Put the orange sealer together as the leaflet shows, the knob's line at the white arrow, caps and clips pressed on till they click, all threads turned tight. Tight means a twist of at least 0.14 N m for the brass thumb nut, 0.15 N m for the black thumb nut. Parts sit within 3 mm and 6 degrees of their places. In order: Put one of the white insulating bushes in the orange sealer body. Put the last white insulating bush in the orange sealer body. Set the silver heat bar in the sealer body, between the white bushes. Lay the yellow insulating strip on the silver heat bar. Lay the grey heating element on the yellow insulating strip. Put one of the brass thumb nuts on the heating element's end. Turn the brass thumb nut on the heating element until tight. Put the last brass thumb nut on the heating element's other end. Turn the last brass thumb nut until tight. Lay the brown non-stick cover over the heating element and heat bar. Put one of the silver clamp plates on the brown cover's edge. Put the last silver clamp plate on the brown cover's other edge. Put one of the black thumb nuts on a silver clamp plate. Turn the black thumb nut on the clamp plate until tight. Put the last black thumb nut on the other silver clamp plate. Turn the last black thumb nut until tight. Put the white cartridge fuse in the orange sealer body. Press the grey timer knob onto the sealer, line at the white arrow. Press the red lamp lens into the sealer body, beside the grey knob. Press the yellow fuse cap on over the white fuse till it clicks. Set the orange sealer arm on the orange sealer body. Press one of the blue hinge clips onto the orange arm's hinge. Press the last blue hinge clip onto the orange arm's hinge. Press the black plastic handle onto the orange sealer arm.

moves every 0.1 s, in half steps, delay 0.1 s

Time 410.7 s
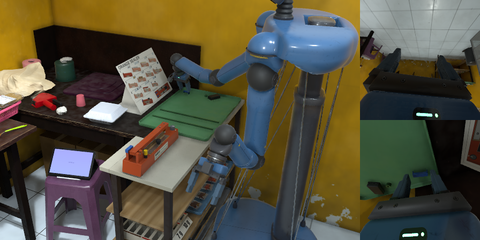C526 R512724808524593527420504559052e555677737 L520705513465583456578500438094e579709585

R503486499474436496500
R503488499473430498500
R501488498473430498500
R500486500475430500500
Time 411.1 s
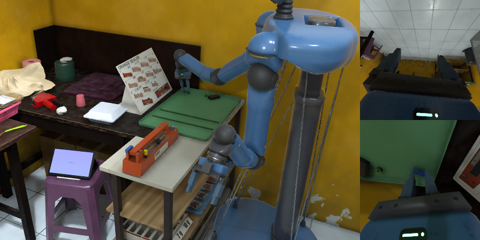C526 R512721808516597518402514512026e557676739 L521705513465583456578500438094e579709585

R503486499477430501500
R503486499480430504500
R501486498481430507500
R500486500486436506500
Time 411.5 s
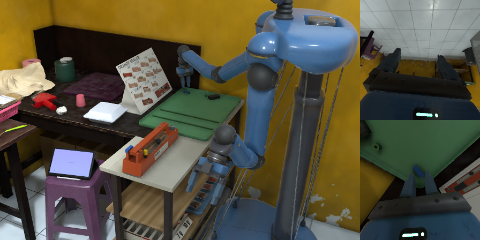C526 R512718808507600507410509458026e559674743 L521705513465583456578500438094e579709585

R502488501489448507500
R501492498492462506500
R501496498495474503500
R500500500497488501500
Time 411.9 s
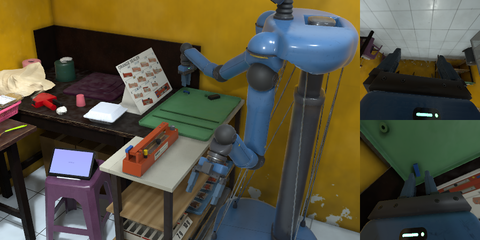C526 R512716808501600501431501428026e560673745 L521705513465583456578500438094e579709585

R500506500
R500506500
R500506500
R500504500
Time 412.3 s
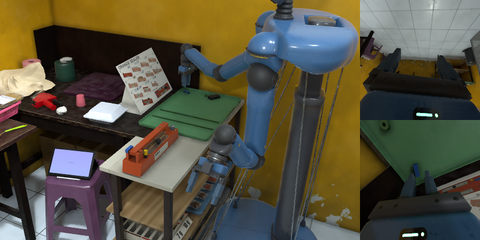C526 R512717808500600500433500426026e560673746 L521705513465583456578500438094e579709585

R502504501
hold
hold
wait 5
R503518505
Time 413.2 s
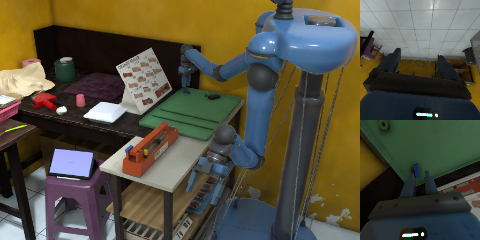C526 R513718808500600500433500426026e561673746 L521705513465583456578500438094e579709585

R505534510
R505536512499500502500
R503532509
R503526503
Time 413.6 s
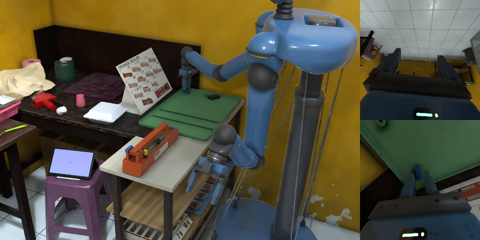C526 R513723810500600500433500426026e561673746 L521705513465583456578500438094e579709585

R502520501
R500512500
hold
hold
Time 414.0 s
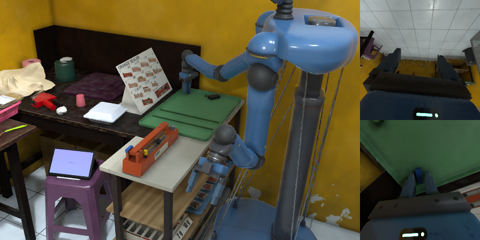C526 R514728810500600500433499426026e562674746 L521705513465583456578500438094e579709585

R500498500500500500474
hold
hold
hold
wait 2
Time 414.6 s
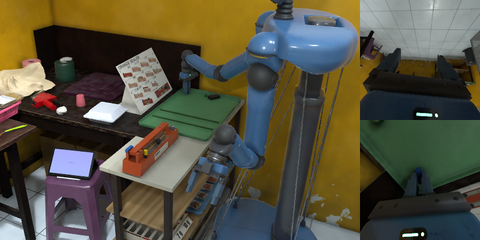C526 R514728810500600500433500426013e562674746 L521705513465583456578500438094e579709585

hold
hold
R500486500
R500474500
R500482500
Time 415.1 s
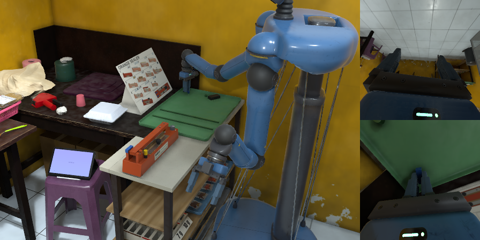C526 R514726810500600500433500426013e562673746 L521705513465583456578500438094e579709585

R500494500
hold
hold
B501504500
B503516500
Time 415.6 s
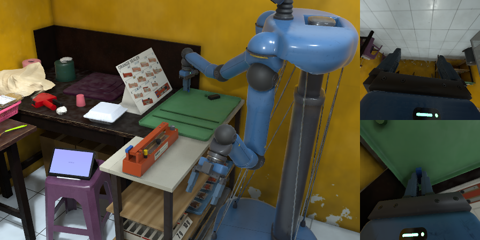C526 R514725810500600500433500426013e561673746 L521705513465583456578500438094e579709585

B506529500
B508535500
B507530500
B504516500
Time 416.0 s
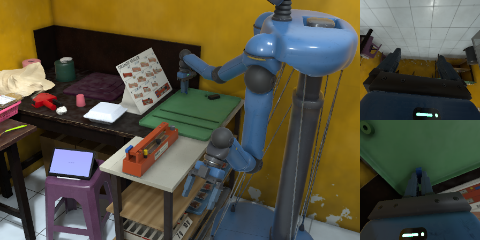C526 R509725801499600499433499426013e557673737 L516704503464582456578500438094e574709575

hold
hold
hold
hold
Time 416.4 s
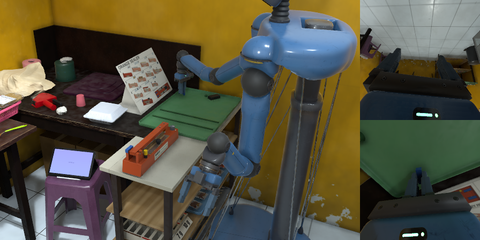C526 R507725797500600500433499426013e555673733 L514704500464582456578500438094e572709572

hold
hold
hold
hold
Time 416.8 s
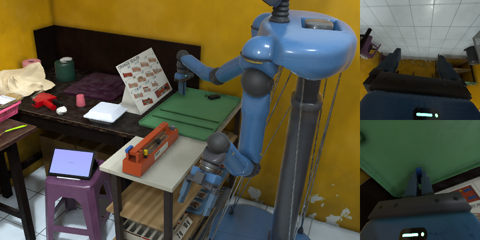C526 R506724796500600500433500426013e554673733 L513705499465583456578500438094e572709572

hold
R490474493500502500500
R478448483500506500500
R456440467500512500500
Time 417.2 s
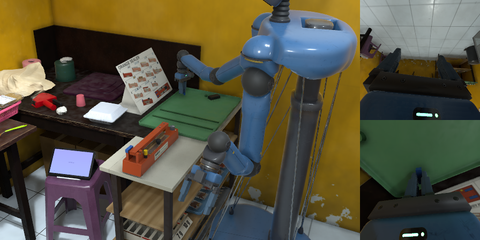C526 R506723796500600499432499427013e554673733 L514704500465582456578500438094e572709572

R437444455500516500500
R428452443500518500500
R424462436500518500500
R424470429500518500500
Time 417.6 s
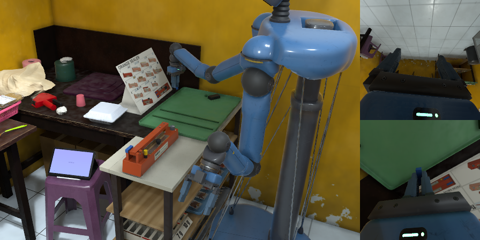C526 R494711787500600500424500435013e547670730 L514705499465582456578500438094e572709572

R427474426500518500500
R430478423498516499500
R433480422498516499500
R436484419500516500500
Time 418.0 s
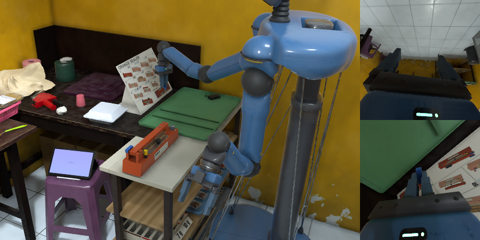C526 R477705771500600500416500445013e538667723 L514705499465583456578500438094e572709572

R439484415499514502500
R442484412499514502500
R445486411500514500500
R450488408500514500500
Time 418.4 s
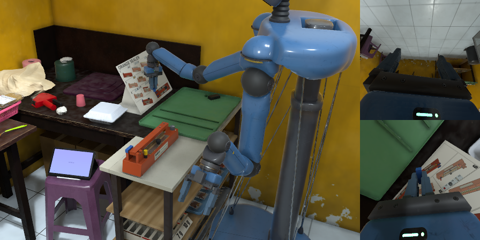C526 R463701752500600500410500456013e530665714 L514705499465583456578500438094e572709572

R454490408500514500500
R457490404500514500500
R460490403497514501500
R462490402499514502500
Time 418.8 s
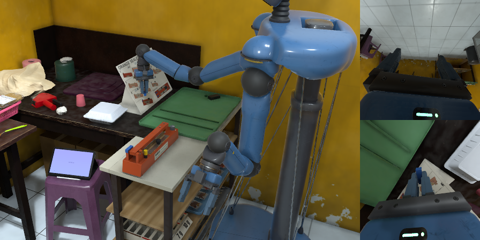C526 R452699731500600501406501466013e524663703 L514705499465583456578500438094e572709572

R467490399500512500500
R472492399500512500500
R476492398498514499500
R479492397498514499500
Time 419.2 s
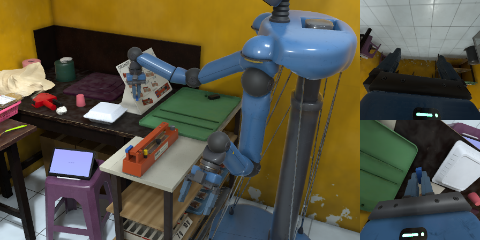C526 R445697709500600501403500476013e520661692 L514705499465583456578500438094e572709572

R481492395499512502500
R485494395499512502500
R492494394500514500500
R494492393500514500500
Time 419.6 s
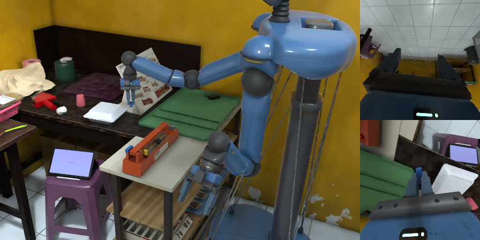C526 R440696685500600500401500486013e517659680 L514705499465583456578500438094e572709572

R498494394500514500500
R502496396498514499500
R506494395498514499500
R510494396500514500500
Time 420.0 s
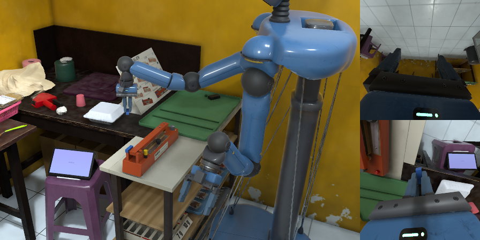C526 R440694661500600500400500497013e516658668 L514705499465583456578500438094e572709572

R513496395500514500500
R516496396500514500500
R520496397499516502500
R524496399499518502500
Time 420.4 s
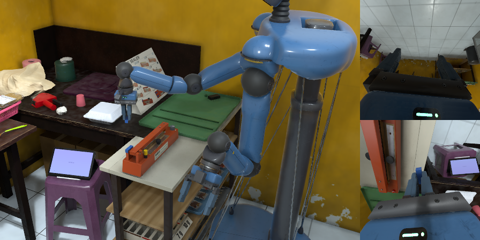C526 R442693638500600500400500508013e517656656 L514705499465583456578500438094e572709572

R528498398498518499500
R532498399498518499500
R536500400500518500500
R538502401500518500500
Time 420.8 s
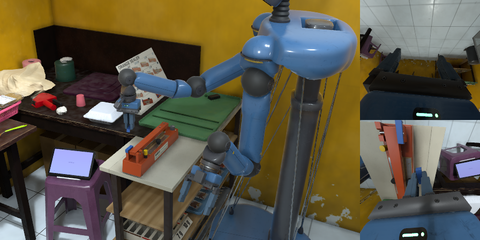C526 R448693615500600500403500522013e520654644 L514705499465583456578500438094e572709572

R541504406500520500500
R536506419500520500500
R531510434498516499500
R523512455498510499500
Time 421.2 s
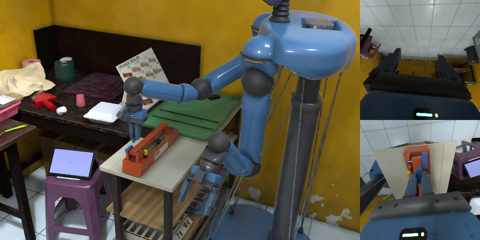C526 R457694595500600501407500537013e525652633 L514705499465583456578500438094e572709572

R515516473500506500500
R506514489
R503512499
R500510500
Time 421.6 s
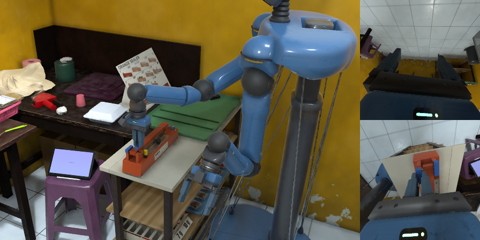C526 R460697588500600500409500542013e527652630 L514705499465583456578500438094e572709572

R500510500
R500506500
R500504500
hold
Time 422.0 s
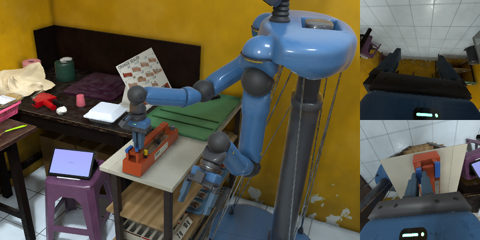C526 R460700588500600500409500542013e527653630 L514705499465583456578500438094e572709572

hold
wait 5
R500506500
R501510498497500501500
R501512498
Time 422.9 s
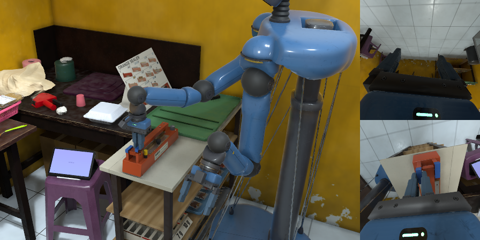C526 R460700588500600500409500542013e527653630 L514705499465583456578500438094e572709572

R500512500
R501512503
R502510501
R500506500
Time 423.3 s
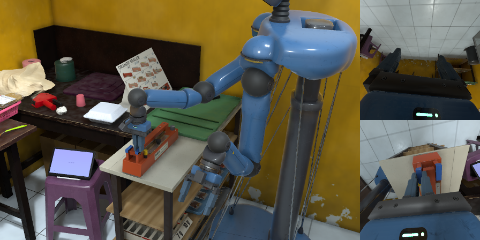C526 R461703587500600499409500542013e528655630 L514705499465583456578500438094e572709572

hold
hold
R500510500
R500516500
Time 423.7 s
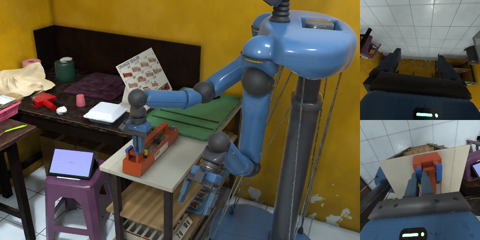C526 R460704587500600499409500542013e528655630 L514705499465583456578500438094e572709572

R500520500
R502524501
hold
hold
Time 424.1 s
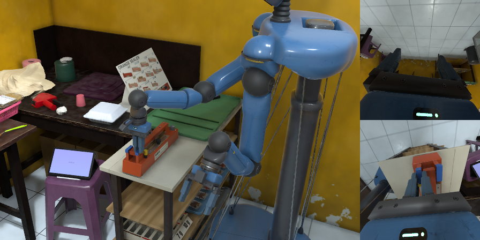C526 R460704587499600499409499542013e528654630 L514704499464582456578500438094e572709572

R502514501
R502506501
R502498501
R502492501
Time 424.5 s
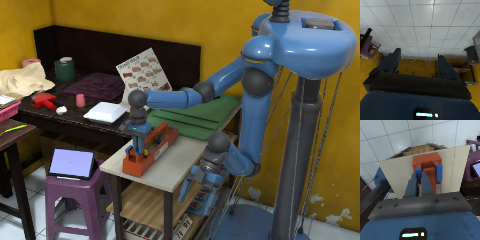C526 R460704587500600499409500542013e528655630 L514705499465583456578500438094e572709572

hold
hold
hold
R500492500500500500510
R502492501500500500507
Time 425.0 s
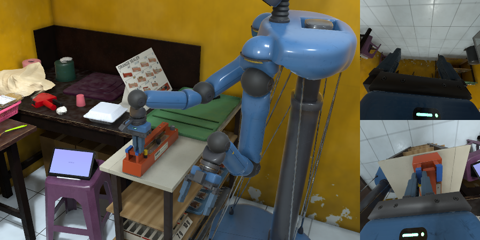C526 R460704587500600499409500542013e528655630 L513705499465583456578500438094e572709572

hold
hold
hold
hold
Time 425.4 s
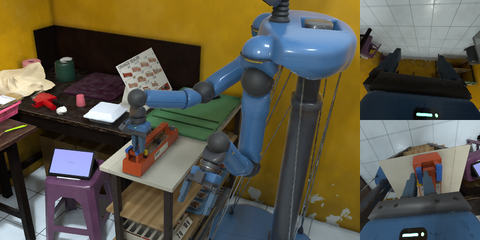C526 R461703587500600499409500542020e528654630 L514705499465583456578500438094e572709572

R500500500
hold
hold
hold
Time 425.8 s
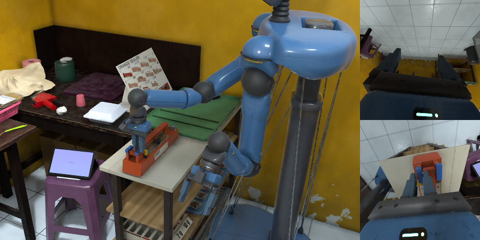C526 R461703587500600499409500542020e528654630 L514705499465583456578500438094e572709572

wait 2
R500496500 L500496500
R500488500e500490500 L500488500e500490500
R500478500e500476500 L500478500e501476503
R500466500e500466500 L500466500e501464503
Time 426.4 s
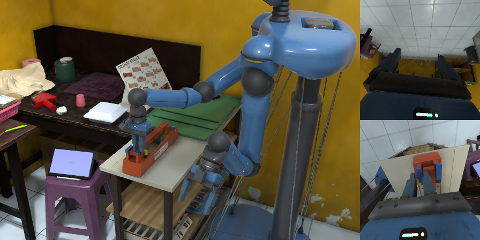C526 R461702587500600499409500542020e527654630 L514703499465583456578500438094e572708571

R502456501e500460500 L502458501e499460497
R500448500e500458500 L502448501e494460492
R500454500e500460500 L500452500e496460494
R500458500e500460500 L498456499e497460497
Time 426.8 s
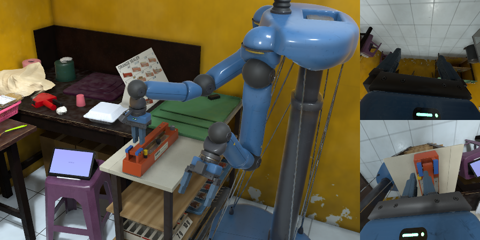C526 R461692587500600499409500542020e527645630 L514694499465582456578500438094e571700571

R500460500e500460500 L500460500e498460499
R500462500e500462500 L502462501e501460503
R502462501e500462500 L502462501e501460503
R502462501e502462501 L500462500e501460503
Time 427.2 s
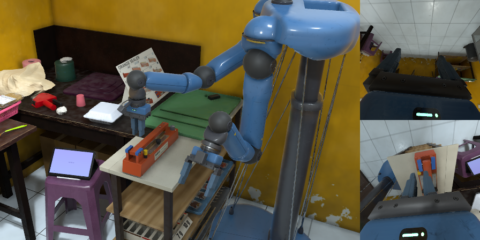C526 R460683587500600499409500542020e527636630 L514685499465583456578500438094e571691570

R500460500e500460500 L500462500e502460501
R500460500e500460500 L500460500e500460500
R500460500e500460500 L500460500e500460500
R500462500e500462500 L500460500e500460500
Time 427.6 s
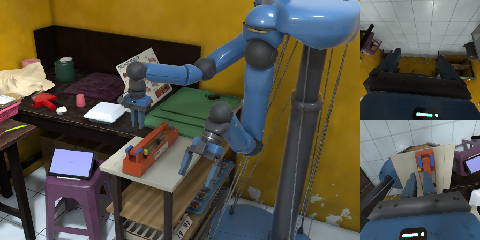C526 R461674587500600499409500542020e527627630 L514676499465583456578500438094e571682570

R500460500e500462500 L500460500e500460500
R500460500e500460500 L500460500e500460500
R500458500e500460500 L502460501e500460500
R500462500e500462500 L502462501e501460503
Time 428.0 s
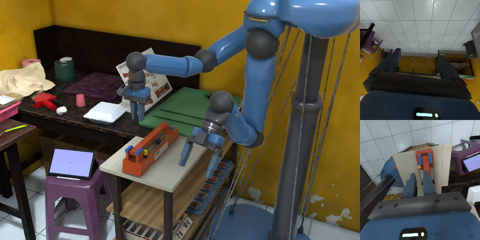C526 R461666587500600499409500542020e527618630 L514667499465583456578500438094e571673570

R500466500e502464501 L500466500e504460506
R502476501e502468501 L500476500e508464509
R500488500e502482501 L500488500e504478506
hold
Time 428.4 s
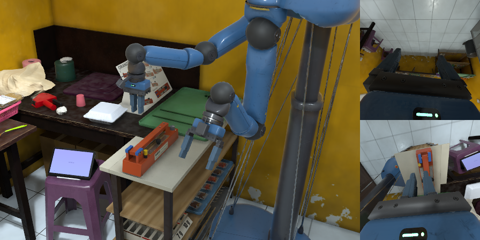C526 R461658587500600499409500542020e527610630 L514660499465583456578500438094e572665571

R500498500
hold
hold
R500500506
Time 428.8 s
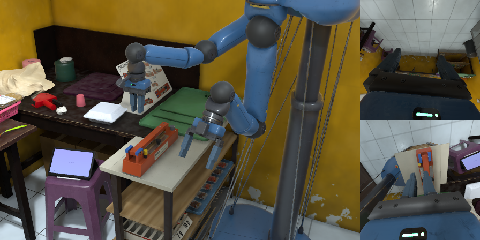C526 R460658587500600499409500542020e527609630 L514660499465583456578500438094e572664572

R493510527500504500500
R487522553500506500500
R482530576500508500500 L499498502
R478536594500512500500
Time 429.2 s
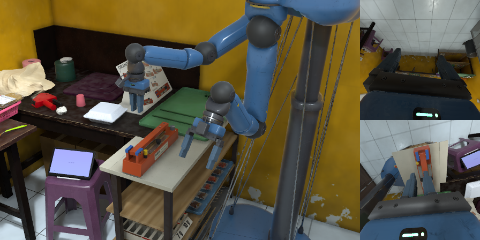C526 R459660593500600499410500544020e527613634 L514660499465583456578500438094e572664572

R478538602500512500500
R480536603502510501528
R482532601502510501500
R484528602500510500500
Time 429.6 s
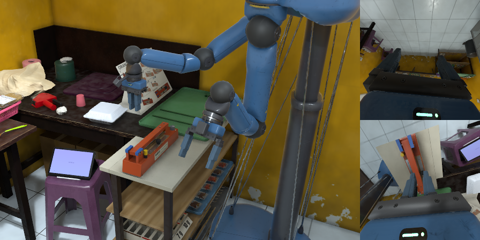C526 R454669615500600500414500551020e527622646 L513660499465583456578500438094e572664572

R486528603500508500500
R490526604500508500500
R494526605500508500500
R496524606502506501500
